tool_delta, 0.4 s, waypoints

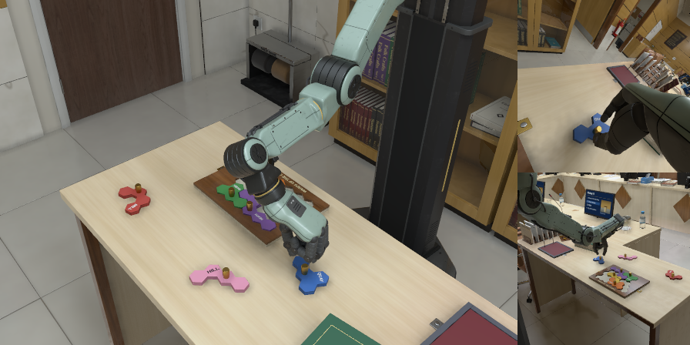R 88 875 864, 0 100 1, 90 0 -44, 14, tips 19 33 149, 21 79 150, 8 53 89, -14 48 79. Camera 940, -1 60 80, 100 1 0

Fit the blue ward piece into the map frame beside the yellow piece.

R493508508500499500501t500499500i500501500m500500499r500500500
